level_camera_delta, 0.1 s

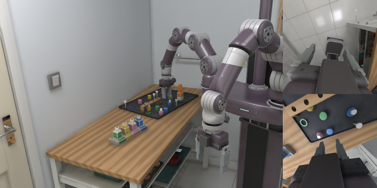R 144 612 1728, -1 100 -1, 78 1 63, 39. L 217 530 788, 0 100 0, -58 0 82, 94. Base. Camera 742, -2 32 95, 100 5 0

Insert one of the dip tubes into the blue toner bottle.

R539510549501525500500 L500500500 B500500500
